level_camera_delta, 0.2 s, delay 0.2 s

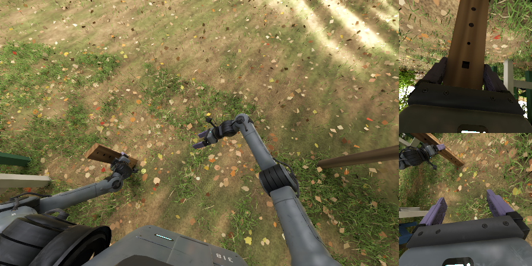R -9 757 244, -77 62 -11, 28 50 82, 94. L -531 876 154, -61 68 42, -57 0 -82, 82. Base. Head 15 69. Camera 1126, 0 93 36, 100 0 0

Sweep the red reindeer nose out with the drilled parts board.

R499500500 L513499491500500500490 B500500500
